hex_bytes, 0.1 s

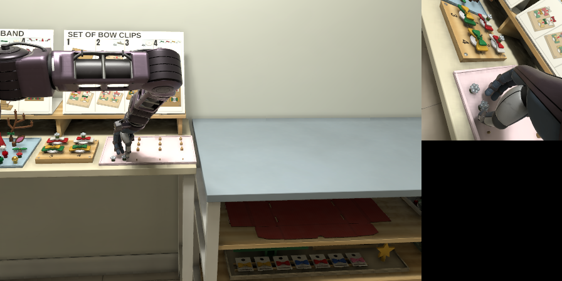R -253 546 1202, 0 100 -1, -66 1 75, 26, tips 12 20 104, 20 58 105, 5 59 106, -8 33 55, -18 33 50. Base. Camera 578, 1 38 92, 100 -3 0

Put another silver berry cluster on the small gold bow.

80880081C800800800ACC800800800800800800800800800800800800800800800800800800
